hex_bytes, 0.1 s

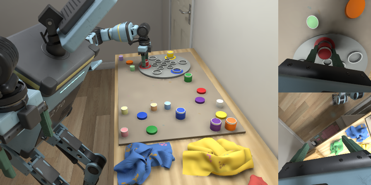R -254 359 366, 0 100 0, 32 0 95, 110. L 1 633 1365, 0 100 -1, 33 1 94, 43. Base. Camera 1484, -3 53 85, 100 6 0

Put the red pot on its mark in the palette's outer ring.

80080080080080080000080080080E800800800B34800800800
